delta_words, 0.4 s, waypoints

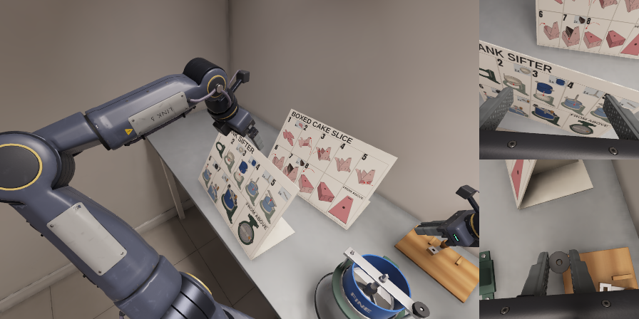R 537 578 340, -26 85 47, 87 -1 49, 24. L 11 364 504, 35 87 35, 71 0 -71, 110. Base. Head 35 42. Camera 722, 0 67 74, 100 0 0

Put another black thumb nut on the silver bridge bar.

R left 128 up 75 near 63 ccw 15 close 24 L right 0 tipaway 0 B500500500
